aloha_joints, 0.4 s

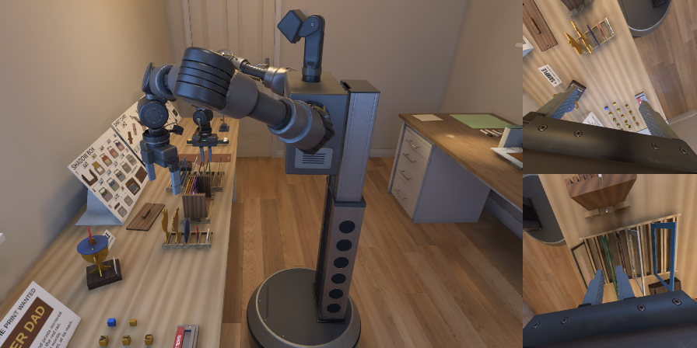R joints 105 32 -126 112 -60 2 -107, 481 -255 143, 0 0 -100, 100 6 0, 22. L joints 130 41 -124 112 -74 25 -154, 485 321 339, 0 0 -100, -77 63 0, 110. Torso joints 754. Base. Camera 187 1109 793, 2 -88 -47, -100 -3 1
[2.274, 0.710, -2.156, 1.953, -1.298, 0.443, -2.679, 1.00, 1.826, 0.560, -2.198, 1.952, -1.040, 0.027, -1.874, 0.20, 0.754, 0.000, 0.000, 0.000]

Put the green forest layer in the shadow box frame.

[2.273, 0.709, -2.157, 1.951, -1.298, 0.443, -2.680, 1.00, 1.808, 0.556, -2.201, 1.943, -1.034, 0.014, -1.878, 0.20, 0.753, 0.000, 0.000, 0.000]
